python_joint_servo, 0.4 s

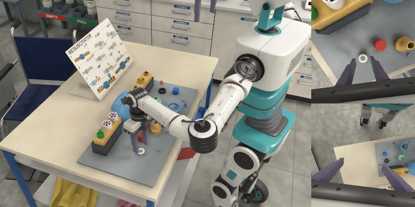R joints 141 23 -111 83 -45 98 -126, 426 -111 383, 0 0 -100, 0 100 0, 128. L joints 115 103 -121 111 -98 86 11, 305 514 53, 0 0 -100, 2 -100 0, 48. Torso joints 401. Base. Camera -293 1119 984, 50 -59 -64, -77 -64 -1
right.servo_j([2.452, 0.395, -1.940, 1.445, -0.786, 1.706, -2.190])
right.gripper.move(0.128)
left.servo_j([2.015, 1.798, -2.114, 1.945, -1.703, 1.504, 0.194])
left.gripper.move(0.048)
torso.move(0.401)
base.move(0.000, 0.000, 0.000)

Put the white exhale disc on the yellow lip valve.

left.servo_j([1.977, 1.781, -2.158, 1.927, -1.717, 1.424, 0.197])
